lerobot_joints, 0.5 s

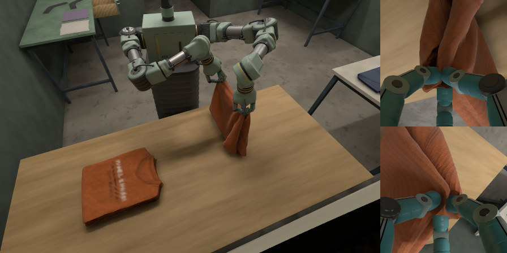R joints 89 -8 -71 100 -118 95 154, 318 236 284, -13 48 -87, -22 84 49, 4, tips 0 -12 145, 2 4 146, -13 3 143. L joints 116 34 -114 77 -114 122 -80, 543 296 284, -12 19 -97, 23 -95 -22, 2, tips 0 5 145, 6 -7 147, -12 -5 143. Torso joints 371. Base. Camera 1071 14 893, -61 5 -79, 11 99 -2
{"right_j1.pos": 89.0, "right_j2.pos": -8.2, "right_j3.pos": -71.0, "right_j4.pos": 99.5, "right_j5.pos": -118.1, "right_j6.pos": 95.3, "right_j7.pos": 154.2, "right_grip.pos": 3, "right_thumb_x.pos": 0.0, "right_thumb_y.pos": -12.0, "right_thumb_z.pos": 144.8, "right_index_x.pos": 1.9, "right_index_y.pos": 4.2, "right_index_z.pos": 146.1, "right_middle_x.pos": -12.7, "right_middle_y.pos": 3.3, "right_middle_z.pos": 142.5, "left_j1.pos": 115.6, "left_j2.pos": 34.0, "left_j3.pos": -114.0, "left_j4.pos": 77.3, "left_j5.pos": -114.5, "left_j6.pos": 122.3, "left_j7.pos": -80.2, "left_grip.pos": 2, "left_thumb_x.pos": 0.0, "left_thumb_y.pos": 5.4, "left_thumb_z.pos": 144.8, "left_index_x.pos": 5.8, "left_index_y.pos": -6.9, "left_index_z.pos": 146.5, "left_middle_x.pos": -12.1, "left_middle_y.pos": -5.4, "left_middle_z.pos": 142.8, "t1.pos": 370.5, "forward.pos": 0.0, "left.pos": 0.0, "turn_left.pos": 0.0}

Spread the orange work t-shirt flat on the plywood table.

{"right_j1.pos": 96.1, "right_j2.pos": -16.1, "right_j3.pos": -67.4, "right_j4.pos": 89.8, "right_j5.pos": -115.3, "right_j6.pos": 97.6, "right_j7.pos": 153.5, "right_grip.pos": 18, "right_thumb_x.pos": 0.0, "right_thumb_y.pos": 12.6, "right_thumb_z.pos": 128.5, "right_index_x.pos": -29.3, "right_index_y.pos": -17.0, "right_index_z.pos": 113.5, "right_middle_x.pos": 14.9, "right_middle_y.pos": -8.7, "right_middle_z.pos": 121.3, "left_j1.pos": 123.9, "left_j2.pos": 37.6, "left_j3.pos": -118.9, "left_j4.pos": 75.3, "left_j5.pos": -113.6, "left_j6.pos": 128.0, "left_j7.pos": -90.8, "left_grip.pos": 20, "left_thumb_x.pos": 0.0, "left_thumb_y.pos": -19.4, "left_thumb_z.pos": 126.0, "left_index_x.pos": -27.2, "left_index_y.pos": 16.0, "left_index_z.pos": 113.3, "left_middle_x.pos": 14.3, "left_middle_y.pos": 8.3, "left_middle_z.pos": 122.0, "t1.pos": 370.6, "forward.pos": 0.0, "left.pos": -0.1, "turn_left.pos": 0.0}
